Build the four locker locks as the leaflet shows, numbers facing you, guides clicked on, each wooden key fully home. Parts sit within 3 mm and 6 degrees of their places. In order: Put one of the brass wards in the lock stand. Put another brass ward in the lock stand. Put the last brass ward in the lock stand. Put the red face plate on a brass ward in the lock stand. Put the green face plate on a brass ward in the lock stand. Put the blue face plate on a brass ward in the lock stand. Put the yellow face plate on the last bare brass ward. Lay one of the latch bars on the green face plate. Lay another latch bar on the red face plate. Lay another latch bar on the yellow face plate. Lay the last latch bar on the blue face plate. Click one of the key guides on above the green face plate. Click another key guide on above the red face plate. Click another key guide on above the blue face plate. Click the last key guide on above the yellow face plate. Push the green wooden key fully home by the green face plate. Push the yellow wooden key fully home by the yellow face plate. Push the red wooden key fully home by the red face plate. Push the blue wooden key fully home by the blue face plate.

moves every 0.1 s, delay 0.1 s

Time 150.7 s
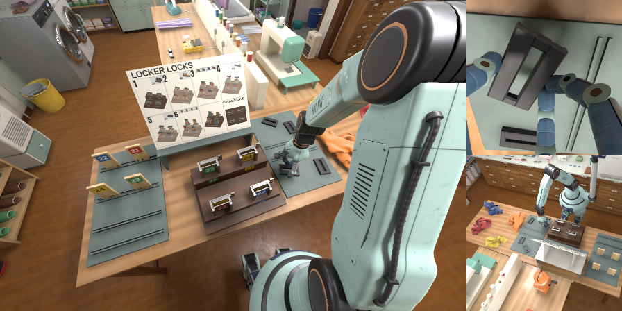C556 R559659347500600501512499599032t500447649i507506646m494506646e554524298

R465464488499493500500
R462468488499493501500
R459471489499492501500
R456474490500492500500
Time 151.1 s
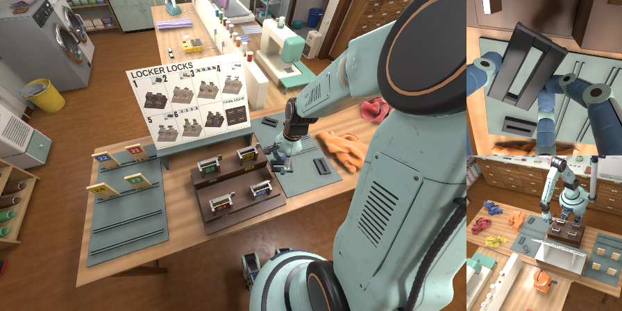C556 R544643341500600501502499600032t500447649i507506646m494506646e548515283

R453478492500492500500
R452481493499492501500
R451484495499493501500
R451487497499493501500
